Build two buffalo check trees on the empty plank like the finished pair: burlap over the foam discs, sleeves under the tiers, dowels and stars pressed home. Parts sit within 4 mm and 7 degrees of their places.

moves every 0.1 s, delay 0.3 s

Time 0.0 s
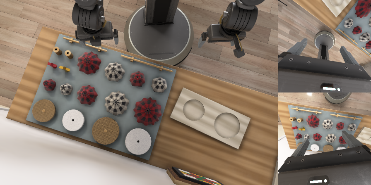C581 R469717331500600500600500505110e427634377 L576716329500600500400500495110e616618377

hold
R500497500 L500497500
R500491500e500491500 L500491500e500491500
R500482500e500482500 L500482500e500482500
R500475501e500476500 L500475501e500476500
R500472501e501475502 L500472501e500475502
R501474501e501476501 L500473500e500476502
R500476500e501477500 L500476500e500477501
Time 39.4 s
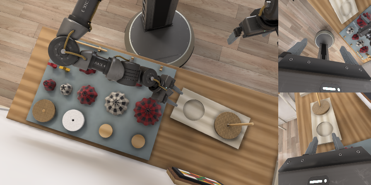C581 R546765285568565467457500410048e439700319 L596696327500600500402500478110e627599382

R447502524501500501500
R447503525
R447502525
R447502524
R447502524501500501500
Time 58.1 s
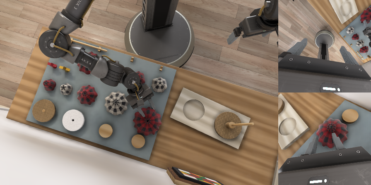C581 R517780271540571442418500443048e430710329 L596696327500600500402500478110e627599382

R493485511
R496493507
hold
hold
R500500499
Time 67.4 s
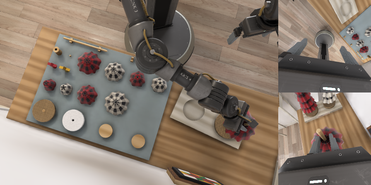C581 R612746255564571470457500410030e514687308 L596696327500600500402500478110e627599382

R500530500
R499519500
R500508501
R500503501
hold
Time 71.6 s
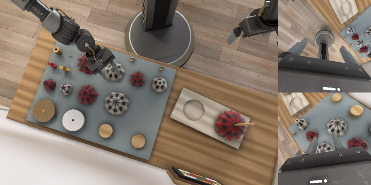C581 R476764310545573449425500433048e396685372 L596696327500600500402500478110e627599382

R454506537499505499500
R456506535499504499500
R463505529499504499500
R472505522
R485503512500502500500
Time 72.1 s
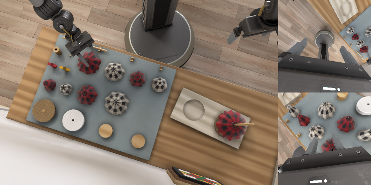C581 R452767329542572444420500440048e393672398 L596696327500600500402500478110e627599382

hold
R501500500
R501500500
hold
hold
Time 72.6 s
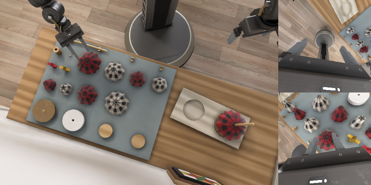C581 R442769336540571442418500443048e394667407 L596696327500600500402500478110e627599382

R503508496e498509495
R507516491
R508522488
R506524490499500500500
R504522493
R502517497e500509477
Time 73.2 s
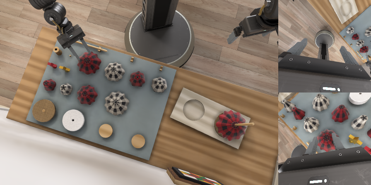C581 R443772335540571442418500443048e393670404 L596696327500600500402500478110e627599382

R500509500500500500500e501504484
hold
R500500500
hold
hold
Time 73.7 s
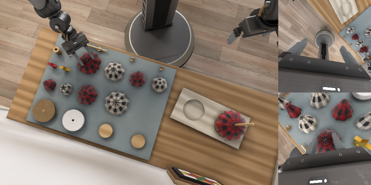C581 R445781332540571442418500443048e393677392 L596696327500600500402500478110e627599382

R500500500500500500476
hold
hold
hold
hold
hold
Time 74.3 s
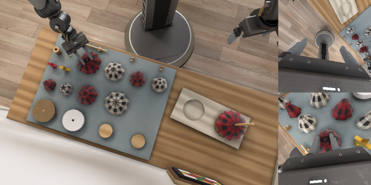C581 R445781332540570442418500443030e393677392 L596696327500600500402500478110e627599382

hold
R501500500500500500490
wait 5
R500486500
R503472498
R514463490499498499500
R526463481498497499500
R535466473498496498500
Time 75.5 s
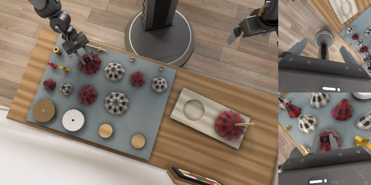C581 R445780332541570442418500443029e393676393 L596696327500600500402500478110e627599382

R539470469498496498500
R542472467497495497500
R542472467497496497500
R542472468497496498500
R542472469497496498500
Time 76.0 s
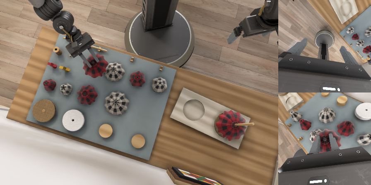C581 R458763322545568442421500439029e393672395 L596696327500600500402500478110e627599382

R544472469498495498500
R545473470499495499500
R545474472499495499500
R546475473499495500500
R547475474500495500500e523508444
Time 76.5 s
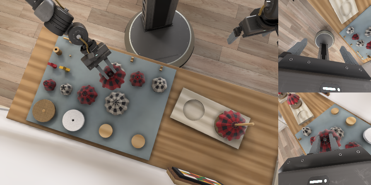C581 R479749306552563443426500433029e394680379 L596696327500600500402500478110e627599382

R549475475501495501500
R549476477501495501500
R551478479502495502500
R550479480502495502500
R551479480502495503500
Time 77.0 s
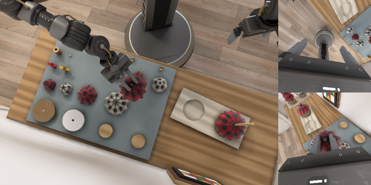C581 R502736292557563447432500427029e404686353 L596696327500600500402500478110e627599382

R552480482502494503500e549485454
R552480483502494503500e550481460
R553481484501494502500
R553480484501495502500
R553482485501495502500
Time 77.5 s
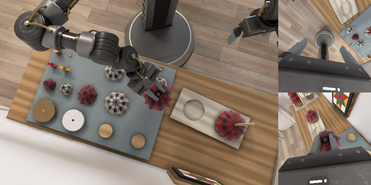C581 R528725282559567455439500421029e426682326 L596696327500600500402500478110e627599382

R554481486501494501500
R555483487500494501500
R555483489500495500500
R556484489500495500500
R555485488499495499500
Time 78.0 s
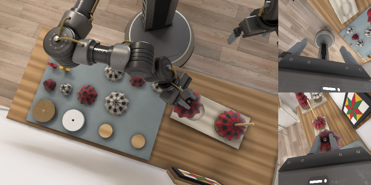C581 R555716274560571463448500415029e453674311 L596696327500600500402500478110e627599382

R555489486499495500500
R555492483
R555496479500498500500
R554501477
R550506477499500499500
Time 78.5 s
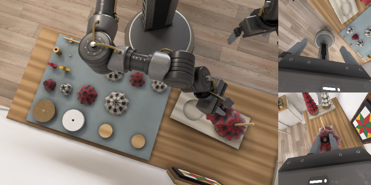C581 R582709268563571469456500410029e480669305 L596696327500600500402500478110e627599382

R545510478
R528516485
R513520492
R501515497
hold
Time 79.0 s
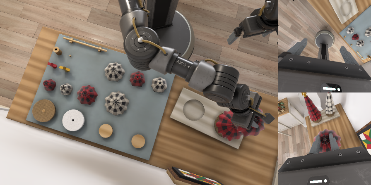C581 R609710257564571471458500409029e510667308 L596696327500600500402500478110e627599382

hold
hold
hold
hold
hold
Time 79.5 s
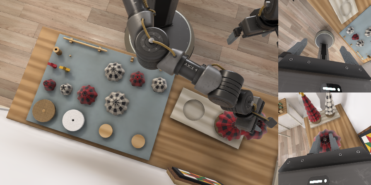C581 R612715255564570470457500410029e515670309 L596696327500600500402500478110e627599382

R499501500
R499502500
R499504500
R500506500
R500507500
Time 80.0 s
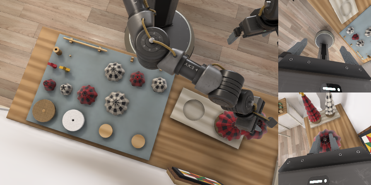C581 R612715255564570470457500410029e515670309 L596696327500600500402500478110e627599382

R500506500
hold
R500501500
hold
hold
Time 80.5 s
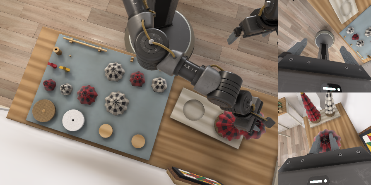C581 R612718255564570470457500410029e514672308 L596696327500600500402500478110e627599382

R500514500
R499530500
R499544500
R499548500
R500551500
R500551500
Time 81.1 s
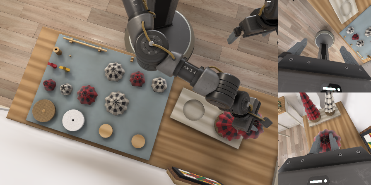C581 R612724255564570470457500410029e514676308 L596696327500600500402500478110e627599382

R500546501
R500541501
R500530500
R500521500
R500509500
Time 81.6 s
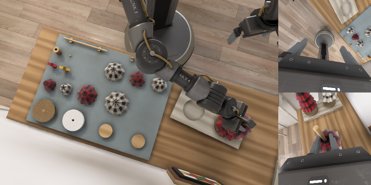C581 R612748255564570470457500410029e515691309 L596696327500600500402500478110e627599382

hold
hold
hold
R500501501501500501519
hold
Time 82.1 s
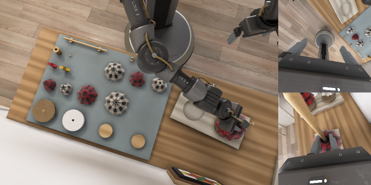C581 R612757255564570469457500410029e516696310 L596696327500600500402500478110e627599382

hold
hold
hold
hold
R489492505
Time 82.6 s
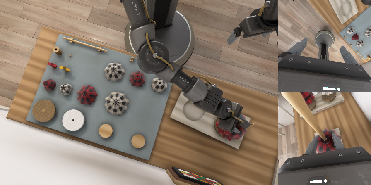C581 R612758255564571470457500410048e516696310 L596696327500600500402500478110e627599382

R476485510
R462482514500502499500
R454485516500505499500
R447492516500509500500
R444501514500511500500e442501498
R442507513500513500500
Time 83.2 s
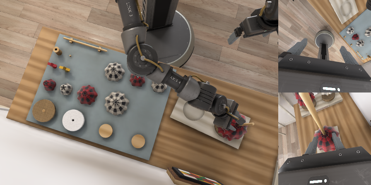C581 R604753258564571469456500410048e504695306 L596696327500600500402500478110e627599382

R441508513501514500500
R440508513501515501500
R439507513500515501500
R440508513500514500500
R440508513500514500500
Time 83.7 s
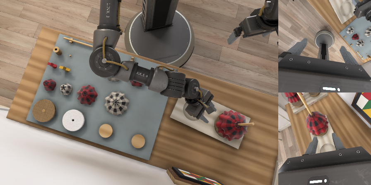C581 R577753266557570457440500420048e475696306 L596696327500600500402500478110e627599382

R440508513501515500500
R440508513501515500500e459497516
R440508513500514501500e461497518
R440507513500514501500e461498520
R441507514500515500500e463501523
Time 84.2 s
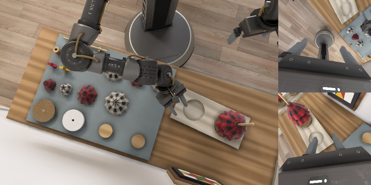C581 R546756272544570445422500438048e452698312 L596696327500600500402500478110e627599382

R440508514500515500500e462499525
R440508514500514500500
R440508514501514501500
R440507514500515501500
R441507513500514500500
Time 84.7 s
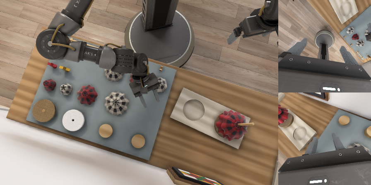C581 R516760279529570435409500459048e432697323 L596696327500600500402500478110e627599382

R441507513500514500500
R440507514500514500500
R439507515500515501500
R440507515500514500500
R442507515500514500500
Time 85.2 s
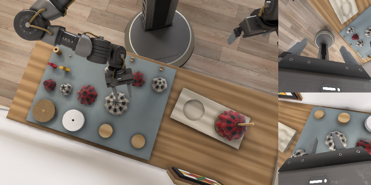C581 R486764286512571430401500483048e413696341 L596696327500600500402500478110e627599382

R444507514500513500500
R448506513500512500500
R453505512500511500500
R470503507500507501500
R489501503500503500500
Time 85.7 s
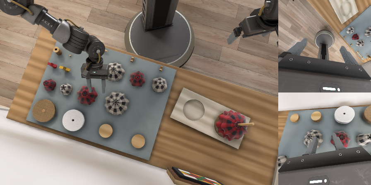C581 R456768293495571430400500508048e400691363 L596696327500600500402500478110e627599382

R500500500
hold
hold
hold
hold
